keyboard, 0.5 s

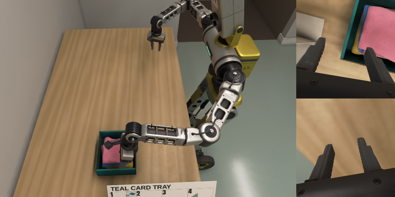R 54 996 1217, 1 100 0, -96 1 30, 40. L -117 930 386, -29 95 -12, -8 10 99, 66. Base. Camera 1128, 0 79 61, 100 0 0

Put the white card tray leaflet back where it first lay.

L> d39 r68 s5 k7 q4 l14
